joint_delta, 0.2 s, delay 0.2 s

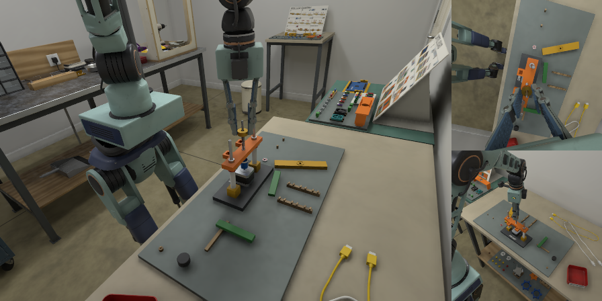R joints 50 21 58 114 -21 57 -100, 442 -4 197, 0 0 -100, 88 48 0, 25. Torso joints 399. Base. Camera 714 -480 475, -48 70 -53, 85 53 -7

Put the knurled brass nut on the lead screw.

R423469398505552478858475 B500500500
